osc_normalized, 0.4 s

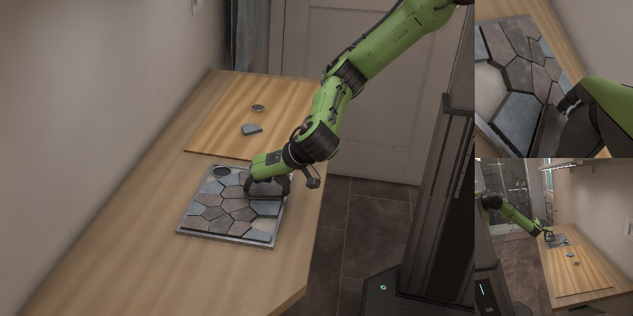R 327 -525 31, -40 -6 -91, 13 -99 1, 51, tips 15 5 125, 15 97 126, 7 45 64, -10 42 56. Base. Camera 1289 -312 732, -81 -24 -53, -29 96 1

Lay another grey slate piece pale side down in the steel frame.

[0.004, 0.003, -0.003, 0.000, 0.000, 0.000, -0.09, -0.005, -0.116, 0.002, -0.002, 0.117, -0.008, 0.000, 0.003, 0.004, 0.000, -0.005, -0.001, 0.000, 0.000, 0.000]
